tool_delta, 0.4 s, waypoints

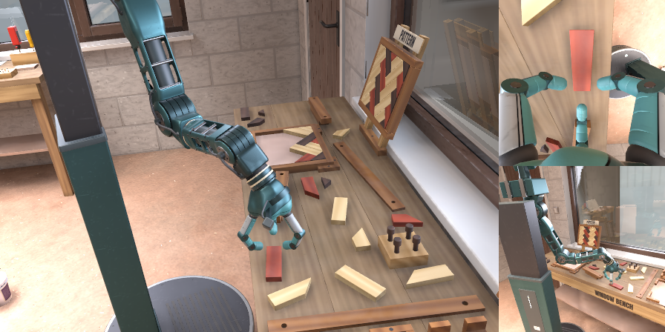R -8 642 803, 0 100 0, -84 0 55, 51, tips 0 -34 139, 29 17 138, -29 17 138. Base. Camera 1479, -5 48 88, 100 10 0

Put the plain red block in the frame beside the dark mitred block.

R501500529500500499501t500500500i500500500m500500500 B500500500
